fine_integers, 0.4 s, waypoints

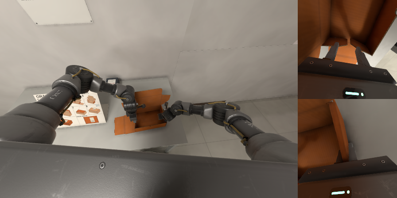R 479 -89 820, 34 9 -93, 26 -97 0, 9. L 420 139 886, 2 0 -100, -97 -25 -2, 53. Base. Head 4 56. Camera 114 5 1614, 56 4 -83, 7 -100 0
47923,-8907,81995,-30154,-4010,-5554,942,41991,13886,88576,-24792,19169,-236,5295,0,0,0,696,9787

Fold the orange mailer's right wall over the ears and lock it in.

48197,-8899,81075,-30008,-4050,-5809,914,39221,18886,90641,-26741,16433,-291,1382,3,0,-5,676,9782
